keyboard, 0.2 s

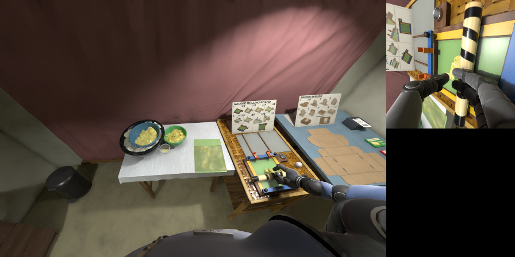R 559 842 401, -10 75 66, 11 67 -74, 5, tips 0 -14 176, 15 13 178, -15 13 178. Base. Camera 938, 0 72 70, 100 1 0

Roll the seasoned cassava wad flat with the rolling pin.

> x5 thumb 0 2 0 index 0 -2 0 middle 0 -2 0
